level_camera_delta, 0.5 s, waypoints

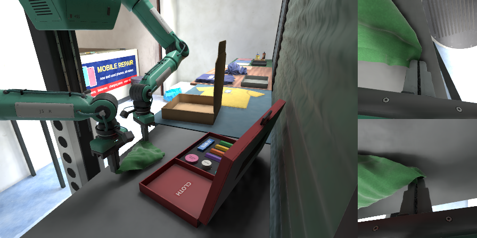R -210 400 525, 0 100 0, -45 0 -90, 2. L -153 431 778, 1 100 0, -62 1 79, 2. Base. Camera 448, 0 40 92, 100 1 0

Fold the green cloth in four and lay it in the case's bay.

R499496502500499500498 L501493501500500500498 B500500500
